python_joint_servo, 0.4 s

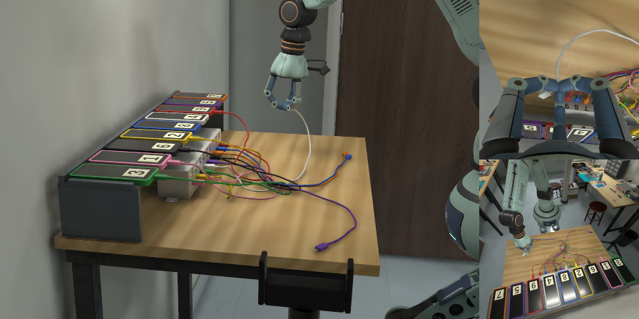R joints 26 18 102 8 45 -99, 443 -211 121, 11 -2 -99, 37 93 2, 0, tips 0 -7 132, 6 4 132, -5 4 132. Torso joints 198. Base. Camera 321 1302 474, 15 -94 -31, -99 -16 1
arm.servo_j([0.452, 0.308, 1.777, 0.146, 0.789, -1.728])
arm.gripper.move(0.000)
arm.move_thumb(0.000, -0.007, 0.132)
arm.move_index(0.006, 0.004, 0.132)
arm.move_middle(-0.005, 0.004, 0.132)
torso.move(0.198)
base.move(0.000, 0.000, 0.000)

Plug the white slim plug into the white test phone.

arm.servo_j([0.405, 0.290, 1.769, 0.163, 0.814, -1.987])
arm.gripper.move(0.011)
arm.move_thumb(0.000, 0.009, 0.119)
arm.move_index(-0.013, -0.008, 0.113)
arm.move_middle(0.015, -0.008, 0.112)
